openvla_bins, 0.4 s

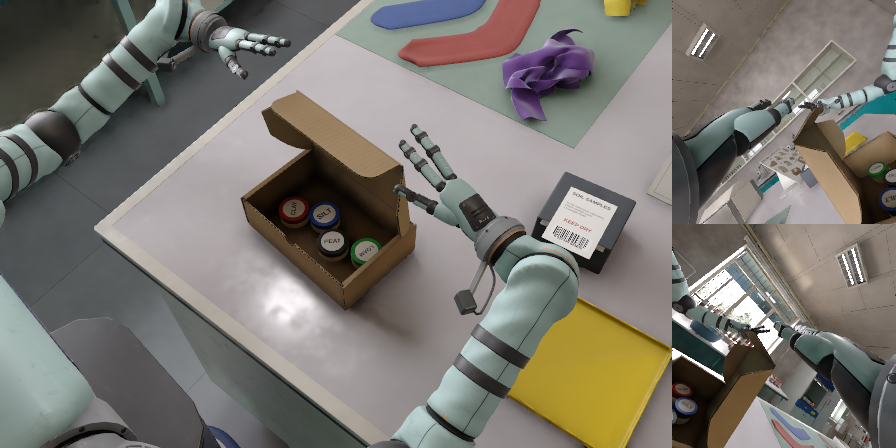R 118 -38 873, -43 -15 89, -35 -88 -31, 40, tips 58 74 73, 28 121 80, 5 132 81. L -108 -223 1018, 65 73 20, -48 20 85, 42, tips 58 -73 73, 29 -123 78, 5 -132 82. Base. Camera 924, -6 -57 -82

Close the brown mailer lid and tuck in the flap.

128 128 128 128 128 128 127 128 128 128 128 128 128 128 128 128 128 128 128 128 128 128 149 130 139 135 126 133 134 128 130 131 128 128 128
